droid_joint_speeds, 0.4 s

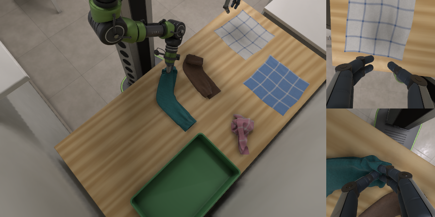R joints -63 -19 81 -27 -92 -39, 190 -114 799, 0 -1 -100, -32 95 -1, 0, tips 0 -11 144, 12 2 145, -12 2 146. L joints 39 -15 97 28 -106 32, 321 331 904, 21 2 -98, -28 -96 -8, 30, tips 0 24 145, 12 -23 146, -12 -23 146. Torso joints 843. Base. Camera 441 -624 1750, -16 29 -94, 86 51 1

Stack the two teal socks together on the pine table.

[0.55, -0.23, 0.28, 0.18, 0.53, -0.51, 1.00, 0.000, 0.000, 0.000, 0.000, 0.000, 0.000, 0.000, 0.000, 0.000, 0.00, 0.00, 0.00, 0.00, 0.00, 0.00, 0.76, 0.000, 0.000, 0.000, 0.000, 0.000, 0.000, 0.000, 0.000, 0.000, 0.000, 0.000, 0.000, 0.000]
